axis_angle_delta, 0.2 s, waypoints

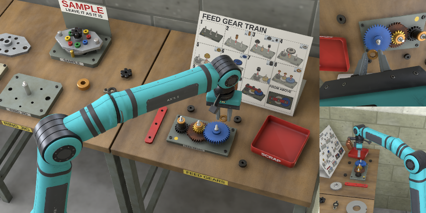R 579 -494 121, 0 0 -100, -12 99 0, 27. Camera -524 -809 1565, 57 29 -77, 36 -93 -8

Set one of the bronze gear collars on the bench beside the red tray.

position: 4.0 -3.9 -0.1; rotation: 0.01 0.01 1.00 10.3; gripper: 1.9
